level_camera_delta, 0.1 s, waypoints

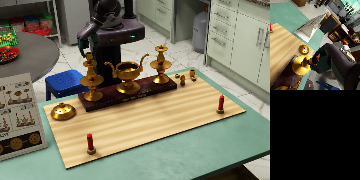R -217 548 1268, 0 100 0, -90 0 -44, 17, tips 15 24 124, 15 67 126, 7 45 70, -10 42 62, -22 41 56. Base. Camera 809, -1 50 86, 100 3 0

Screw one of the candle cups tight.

R500500500500499500499t486503500i513498500m500500500r500500500l500500500
